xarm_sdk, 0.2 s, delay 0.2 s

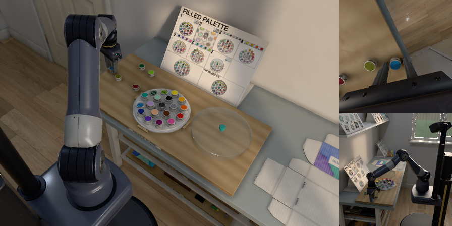R 518 338 44, 0 0 -100, 18 98 0, 38. Base. Camera -134 -400 867, 55 34 -76, 58 -81 6
arm.set_servo_cartesian([518.1, 337.6, 44.5, 179.9, -0.2, 169.6])
arm.set_gripper_position(297)
base.move(0.0, 0.0, 0.0)

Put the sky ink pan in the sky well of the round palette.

arm.set_servo_cartesian([517.8, 337.5, 42.1, 179.9, -0.1, 169.6])
base.move(0.0, -0.1, 0.0)
